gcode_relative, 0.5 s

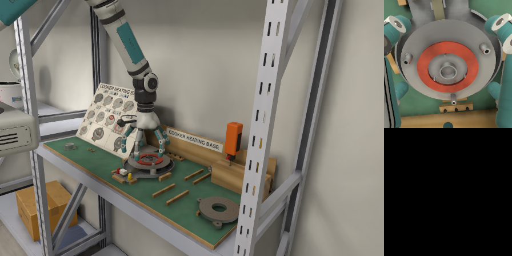R 554 -30 97, 1 0 -100, 89 45 1, 152, tips 0 -78 147, 74 -24 147, 40 55 147, -62 86 138, -64 -21 147. Base. Camera -56 -703 451, 77 58 -28, 62 -78 6

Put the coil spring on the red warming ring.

G91 G1 X8.3 Y-11.5 Z6.5 A0.2 B-1.7 C-2.5 S141.0
M100 (thumb) 0.0 1.9 0.0
M100 (index) -3.0 0.7 -0.1
M100 (middle) -1.7 -2.5 0.4
M100 (ring) 12.1 -16.3 9.2
M100 (little) 2.9 1.1 0.1
